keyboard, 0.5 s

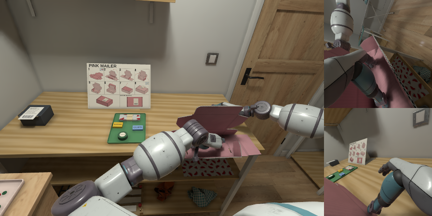R 341 574 752, -72 67 -19, -39 -16 91, 118, tips 22 -8 152, 30 130 154, 6 130 154. L 266 631 591, -3 83 56, -100 2 -8, 119, tips 21 14 152, 29 -131 153, 6 -130 155. Base. Camera 649, 3 56 83, 100 -6 0

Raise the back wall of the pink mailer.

R> d3 f13 s30 thumb 0 3 1 L> x13 thumb 1 -2 0 index 0 1 0
